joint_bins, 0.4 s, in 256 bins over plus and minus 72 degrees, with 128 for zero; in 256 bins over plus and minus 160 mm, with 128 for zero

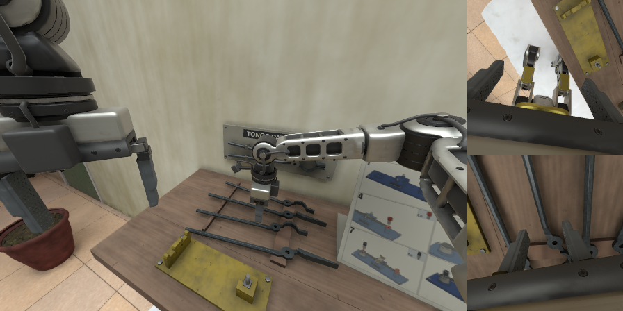R joints 109 51 -115 104 -80 78 -2, 439 -237 894, -1 0 -100, 79 -61 -1, 47. L joints 127 29 -89 106 -54 98 -100, 333 74 1109, 0 0 -100, 0 -100 0, 110. Torso joints 348. Base. Camera 126 -32 1255, 85 -32 -42, -35 -94 0

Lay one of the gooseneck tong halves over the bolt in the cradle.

125 127 124 129 125 122 130 81 128 128 128 128 128 128 128 255 127 128 128 128
